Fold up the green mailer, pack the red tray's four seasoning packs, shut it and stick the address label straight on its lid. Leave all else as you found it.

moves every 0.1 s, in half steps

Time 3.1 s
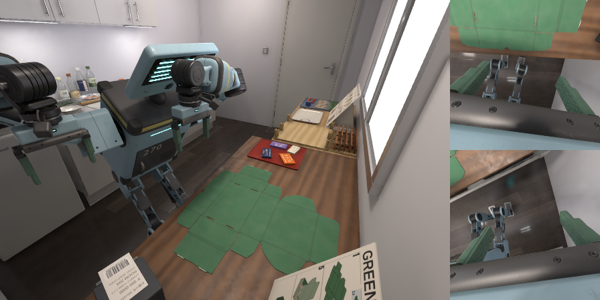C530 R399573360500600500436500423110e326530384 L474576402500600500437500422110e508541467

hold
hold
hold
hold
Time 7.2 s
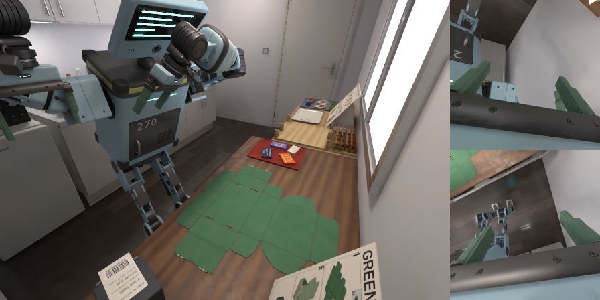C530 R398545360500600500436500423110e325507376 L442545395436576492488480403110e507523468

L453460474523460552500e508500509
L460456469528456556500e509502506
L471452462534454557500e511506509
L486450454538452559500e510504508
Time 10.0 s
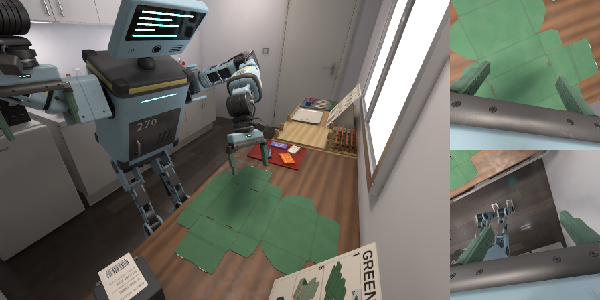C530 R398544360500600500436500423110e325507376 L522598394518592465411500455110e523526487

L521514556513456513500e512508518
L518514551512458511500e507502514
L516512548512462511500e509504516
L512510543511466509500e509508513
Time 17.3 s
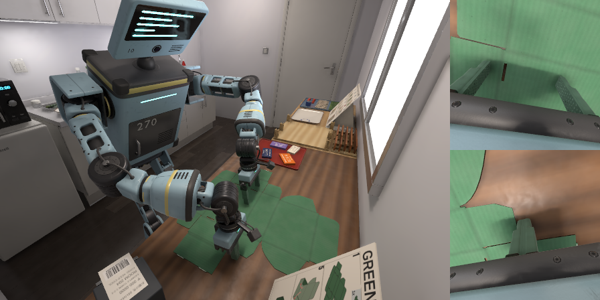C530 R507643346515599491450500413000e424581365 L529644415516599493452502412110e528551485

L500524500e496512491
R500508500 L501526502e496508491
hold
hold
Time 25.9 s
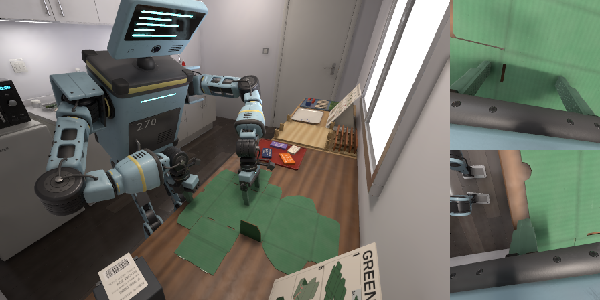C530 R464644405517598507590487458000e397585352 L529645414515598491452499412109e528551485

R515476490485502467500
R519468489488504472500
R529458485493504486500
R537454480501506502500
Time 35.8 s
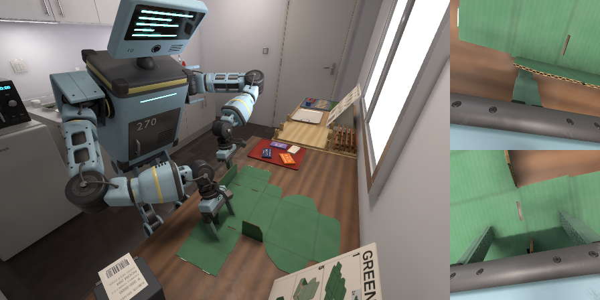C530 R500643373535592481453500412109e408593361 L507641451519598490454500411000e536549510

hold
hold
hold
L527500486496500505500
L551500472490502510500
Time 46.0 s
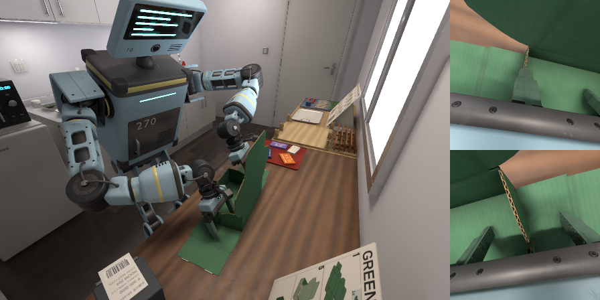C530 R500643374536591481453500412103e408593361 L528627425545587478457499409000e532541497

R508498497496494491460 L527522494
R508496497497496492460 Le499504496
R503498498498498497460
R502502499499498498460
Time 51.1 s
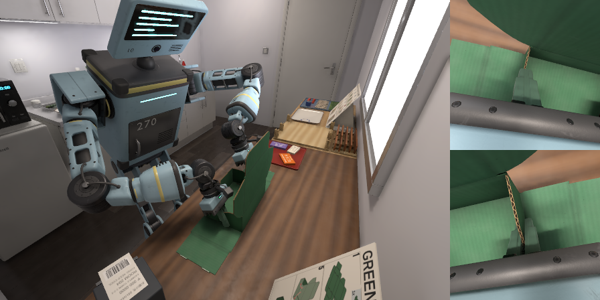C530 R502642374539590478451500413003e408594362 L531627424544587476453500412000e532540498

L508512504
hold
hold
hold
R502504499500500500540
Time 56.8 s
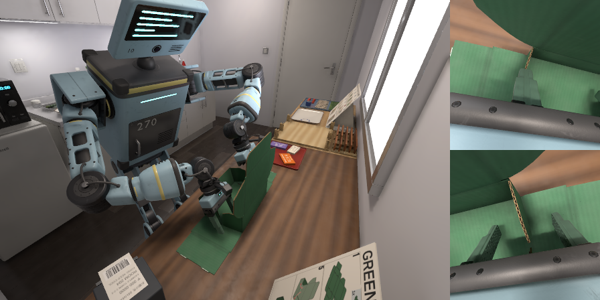C530 R502638374541588475447500415093e408593360 L533627424544586475451500413000e532540500

R449484532
R442496535500500500500
R461506524499500498500
R497514502499500498500
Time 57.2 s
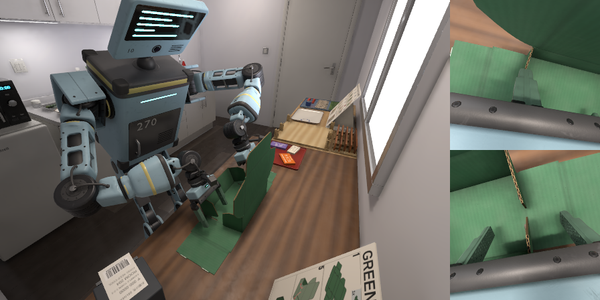C530 R491637380542587474447500415110e401595358 L533627424544586475451500413000e532540500

R523514487
R530514484501500502500
R529512482503500505500
R526512485505500507500
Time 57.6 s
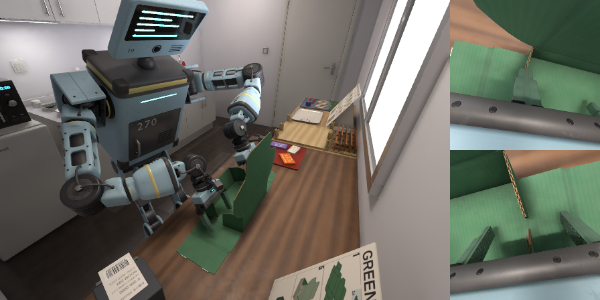C530 R497639377540588475447500415110e404595360 L533627424544586475451500413000e532540500

R524516486506500508500e523490506
R520518486505500511500
R513522491504500509500
R508526497501500504500
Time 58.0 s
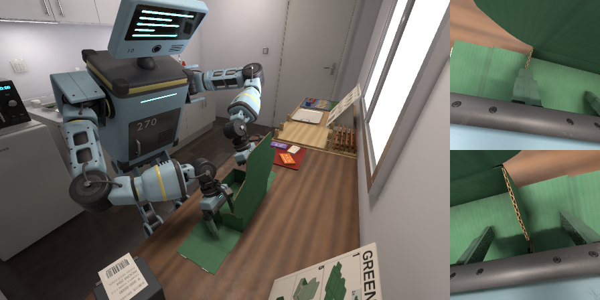C530 R501643374534591478447500415110e410593362 L533627424544586475451500413000e532540500

R500526500498500504500
R497526499
R497526499497500502500
hold
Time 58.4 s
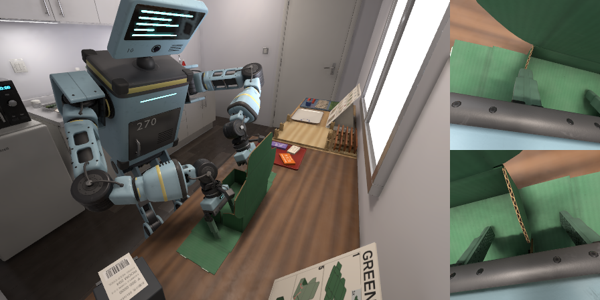C530 R501643374534591478447500415110e410593362 L533627424544586475451500413000e532540499

hold
L508500494501502502500
L512496492501504502500
hold
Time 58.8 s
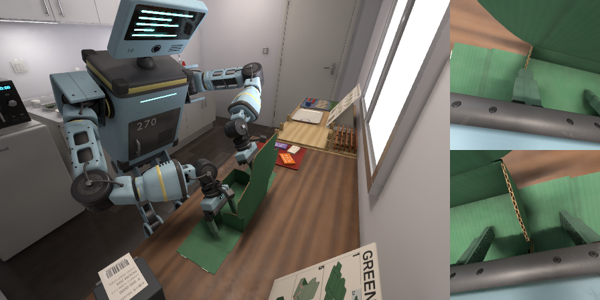C530 R501643374534592478447500415110e410593362 L534626423543587475450500414000e532540500

hold
hold
R503510498495500496460
R507498495494500492460
R505496494495500493460
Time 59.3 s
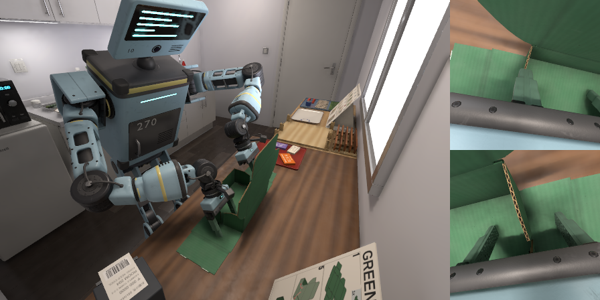C530 R502642374536590477447500415087e410594362 L534626423543587475449500414000e533540500

R502496496497500495460
R502500499499500498460
R502502499499500498460
R502502499499500498460
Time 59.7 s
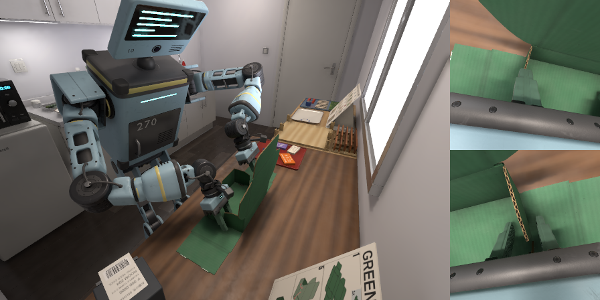C530 R502642374538589476447500415030e409594362 L534626423543587475449500414000e533540500

R500502500500500500470
hold
hold
hold
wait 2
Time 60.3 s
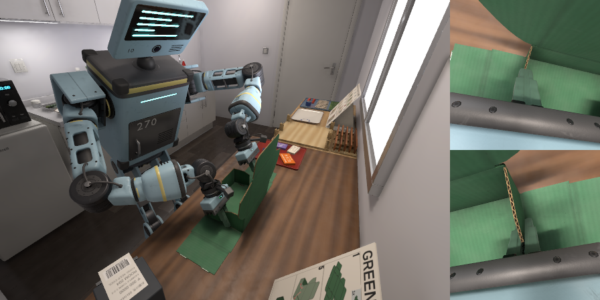C530 R502642374538589476447500415003e409594362 L534626423543587475449500414000e532540500

R500512500498500501500 L502482499
R500520500495500503500 L505464507502500503500e499470516
L516470555511500519500
R499522498 L526494606521500534500
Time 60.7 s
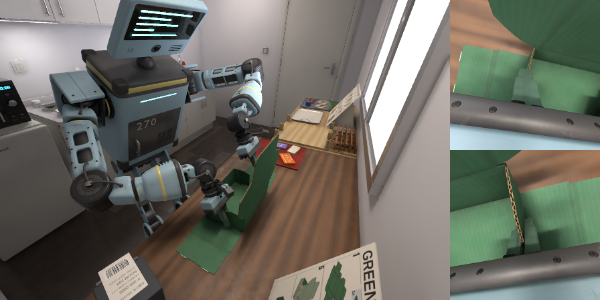C530 R503642374538589476447499415003e410594362 L535621428538590478449501414000e533535506

L538520622519500535500e519520620
L544540620515500526500e514542612
L550556611512500518500e506552598
L551566599510500510500e501558582
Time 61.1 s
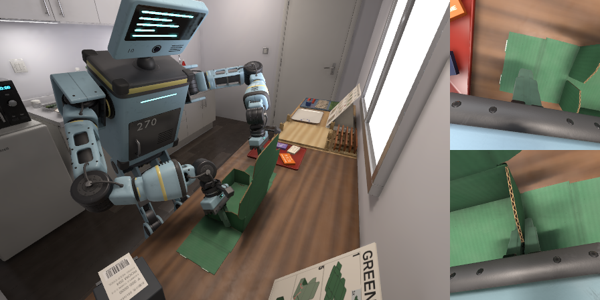C530 R503642374538589475447499415003e410594362 L545628455519598489449501414000e536542531

L539568571506500505500e498546547
L524566542503500505500
L513560515
L505554504
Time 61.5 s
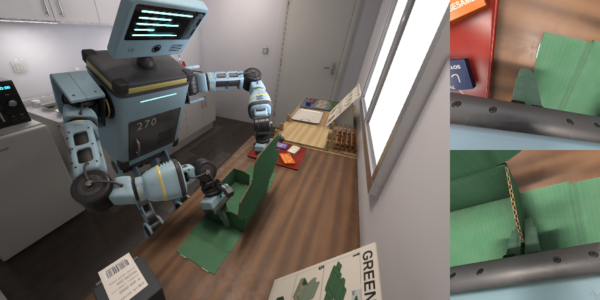C530 R503642374538589475447499415003e410594362 L551642466515599492449501414000e536551537

L502530499
L502510499
hold
hold
L498506489
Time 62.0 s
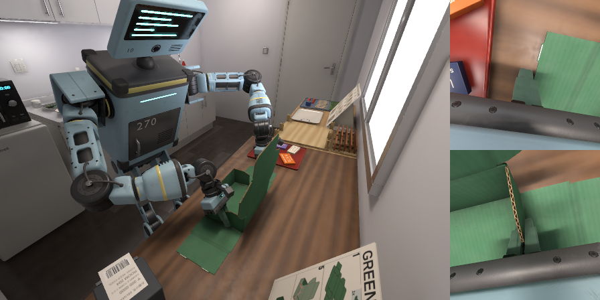C530 R503642374538589475447499415003e410594362 L551645466516598492449501414000e536553536

L495504482
L494504480
L494502485
L497494488
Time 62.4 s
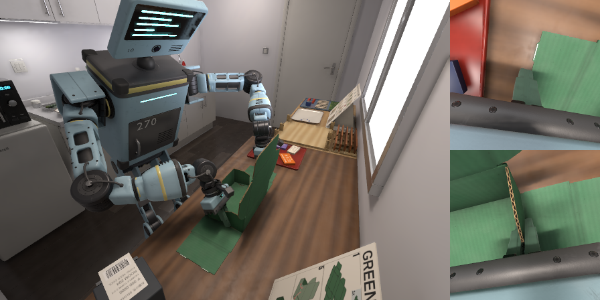C530 R503642374538589475447499415003e410594362 L550645464516599493449502414000e536553534

L497482488
L494470485
L492464481
L490462478
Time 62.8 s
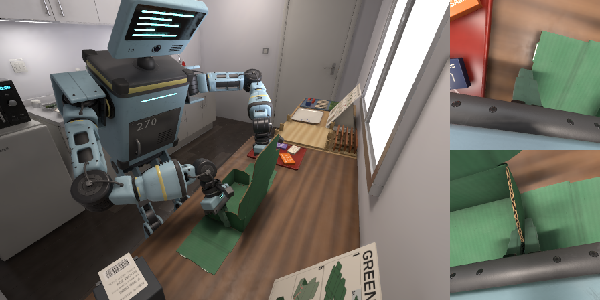C530 R503642374538589475447499415003e410594362 L549640463516599494450503414000e536551535

L487464475
L487468470
L487474470
L494484485
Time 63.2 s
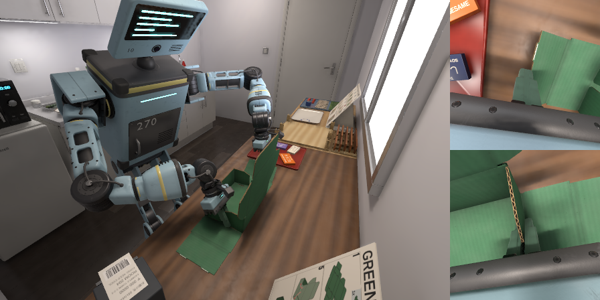C530 R503642374537589475447499415003e410594362 L547633460516599494449503414000e536548534

L504498502
R499520498 L514522520
L519546528
L516562520
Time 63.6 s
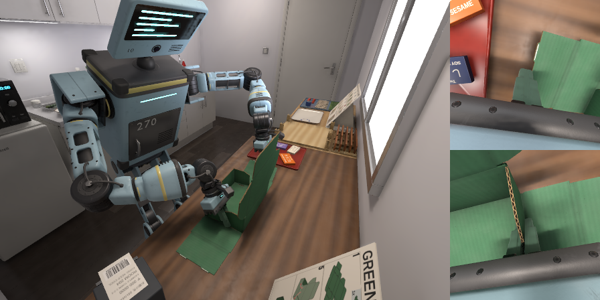C530 R503642374537589475447499415003e410594362 L550637463516599493449502414000e536550537

L511562512500500500500e502522492
L506538505
L500512500
hold
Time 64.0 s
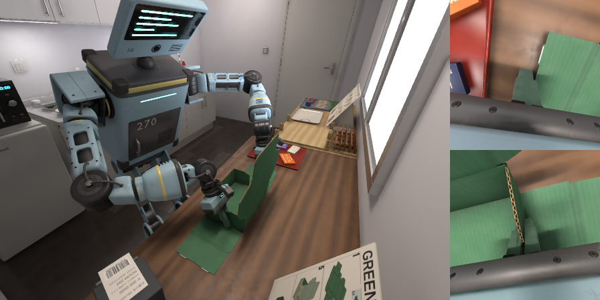C530 R503642374537589475447499415003e410594362 L551645465516598493449502414000e536553536

hold
L496504491498500501500
L491502484497500502500
L492496481490500507500
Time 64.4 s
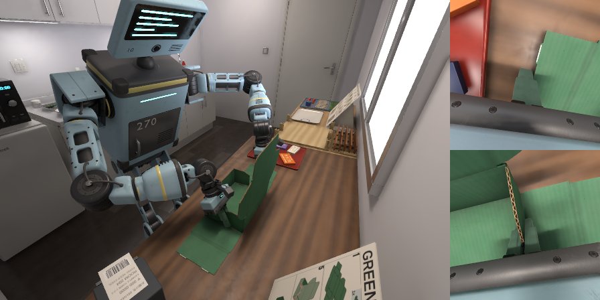C530 R503642374537589475447499415003e410594362 L550645464515598491449501414000e536553535

L497486488481500511500
L493462483470500516500
L489440476461500517500
L484428470460498513500
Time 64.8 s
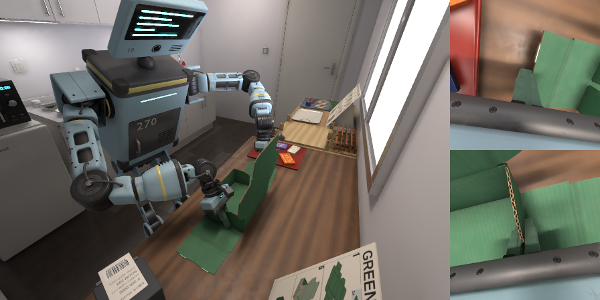C530 R503642374538589475447499415003e410594362 L548637461506596472450478416000e534553546

L483426468464496508500
L483434468475496503500e490486528
L484444470483496497540e495482511
L485452464488496493540
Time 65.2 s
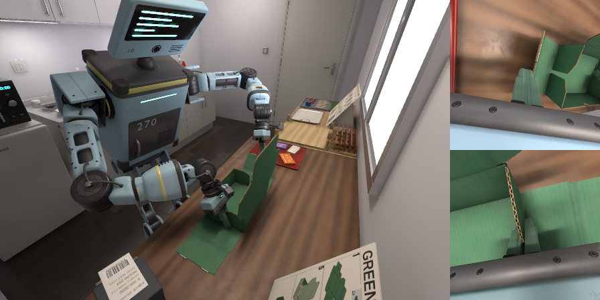C530 R503642374537589475447499415003e410594362 L544623455505588453453461421005e532551553

L485458457492496491540
L484470448494494492540
L481480438494494492530
L476488427495494489500
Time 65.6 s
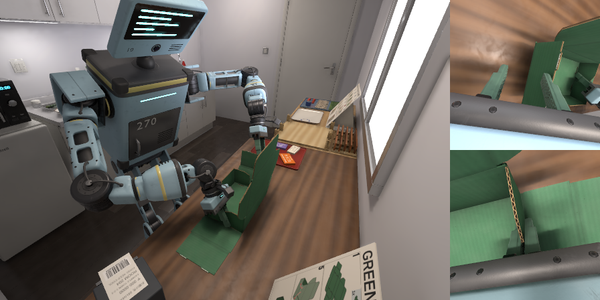C530 R503642374537589475447499415003e410593362 L540615444513585448454459421063e534549546

L471496418496496491500e518494420
L468510415497498495500e515498412
L469524419e511508413
L475538439502500499500
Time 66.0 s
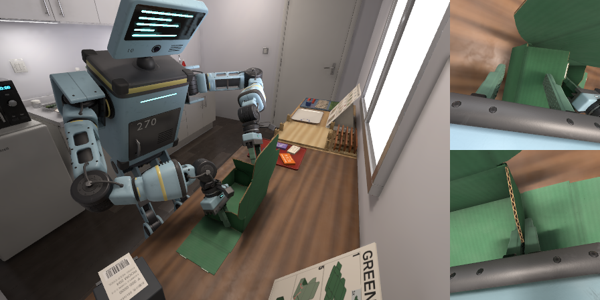C530 R503642374537589475447499415003e410594362 L533616426517583447453459421064e537549528

L482544459503500498500
L490528478
L497512492
hold
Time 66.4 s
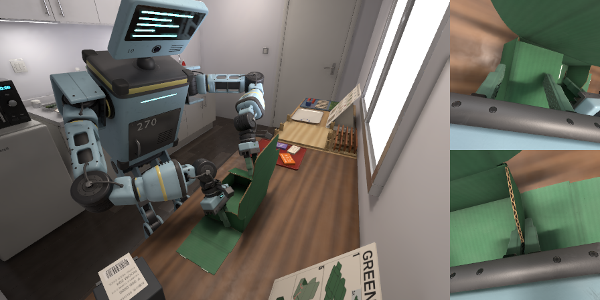C530 R503642374537589475447499415003e410594362 L530622421518583448453461421064e537552520

hold
L499530496502500499500
L497554492506500498494
L499558496518500490500e497512456
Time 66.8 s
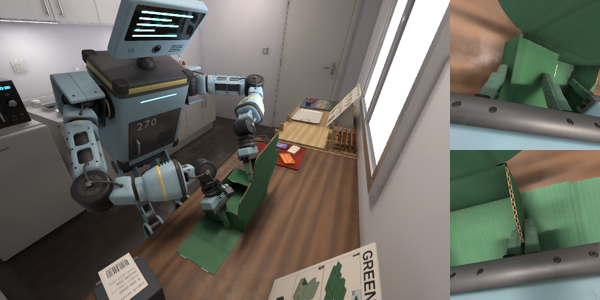C530 R503642374537589475447499415003e410594362 L530629420520585450453464420059e537555518

L503548501528500484489e493496440
L505540504531500481500
L505538507532500483490
L508532512532500483490
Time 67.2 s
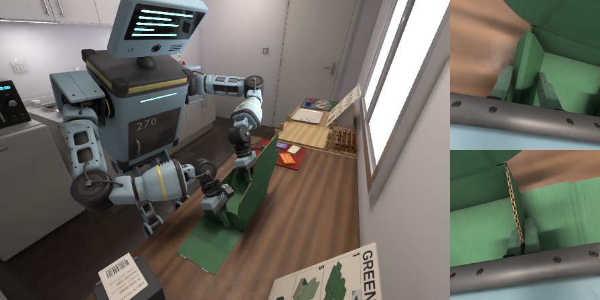C530 R503642374537589475447499415003e410594362 L530636421532590470449489414038e535555505

L508522512529500485483
L511510512519500489500
L510502510507500495488
L511496512
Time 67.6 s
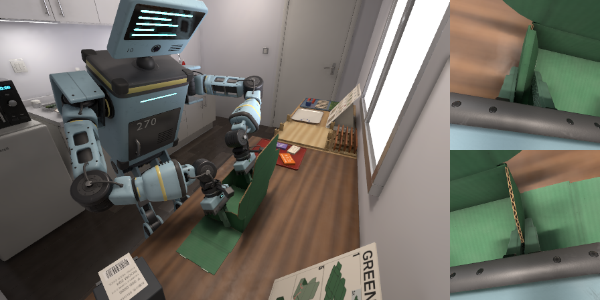C530 R503642374537589476447499415003e410594362 L531638423536590478448500414022e534554500

L512492514506498498490
L510490510506500498490
L508490504503500498491
L507492503503498498493e499486496
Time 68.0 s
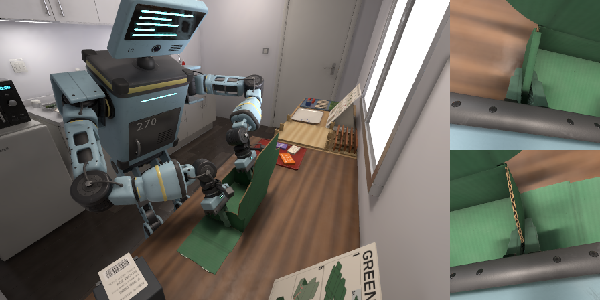C530 R503642374538589476448500415003e410594362 L532636424536591479449501414009e534553502

L506494501503500498494
L503496501503500498495
L503498501502500499495
hold
hold
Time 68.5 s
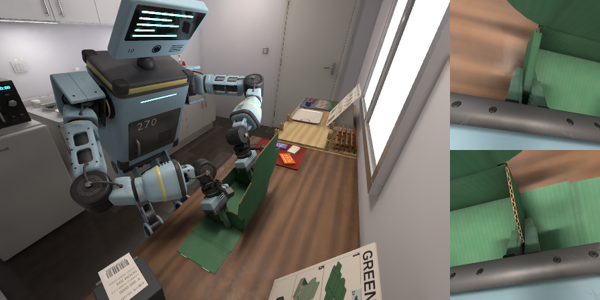C530 R503642374538589477448500415003e410594362 L532636424537591480448502414009e534552501

L503498501502498499507
L503500501
L503514501
L502528499
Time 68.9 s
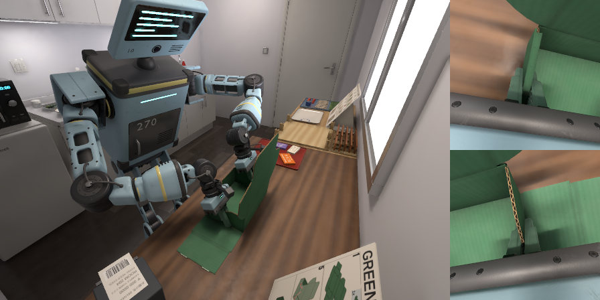C530 R503642374538589476447499415003e410594362 L532637425537591480449502414010e534553501

L502534499
L502542499
L500544500
L500538500
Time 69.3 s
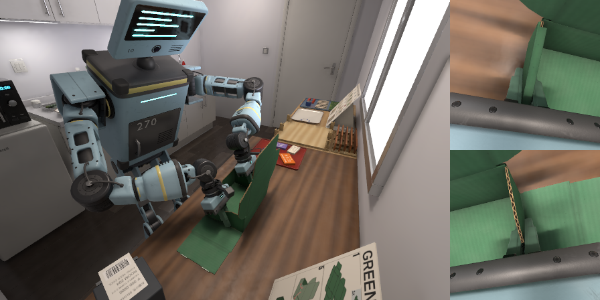C530 R503642374538589476447499415003e410594362 L533642424537590479449501414010e534556501

L500530500
hold
hold
R501510497497500502513 L502522499502500496490
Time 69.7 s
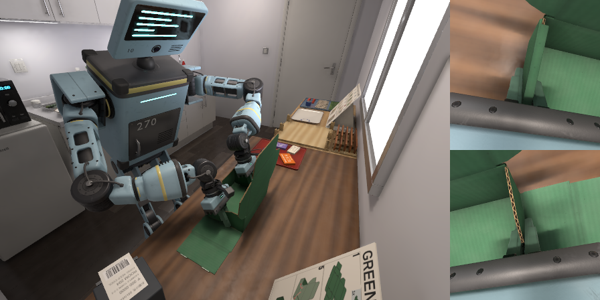C530 R503642374538589476447499415003e410594362 L532643424536591479449501414010e534557500

R503500498 L503518498
R503498498
R503490498
R503454498501502502500e508472490
